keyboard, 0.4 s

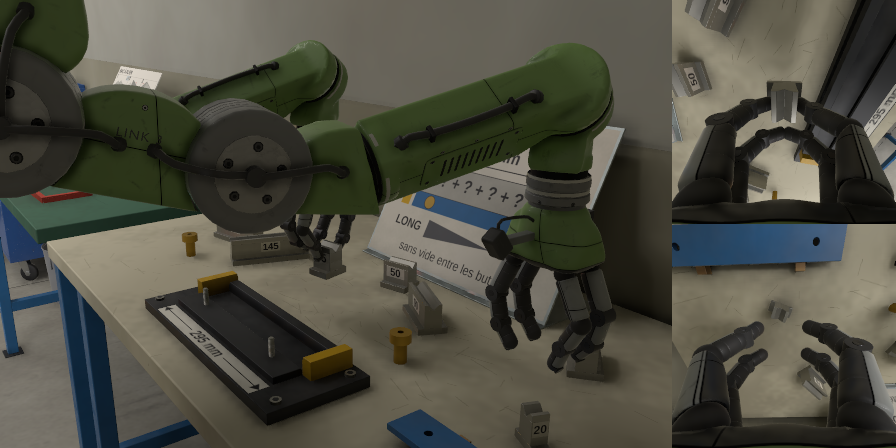R 211 326 639, 0 100 0, -56 0 83, 42, tips 18 -29 146, 18 28 147, -18 28 147, -18 -28 147. L -31 332 969, 1 100 2, -69 1 -73, 20, tips 18 17 146, 18 -18 146, -18 -4 141, -18 6 141. Base. Camera 441, 0 29 96, 100 1 0

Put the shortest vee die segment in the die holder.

L> a12 f1 s93 e6 x15
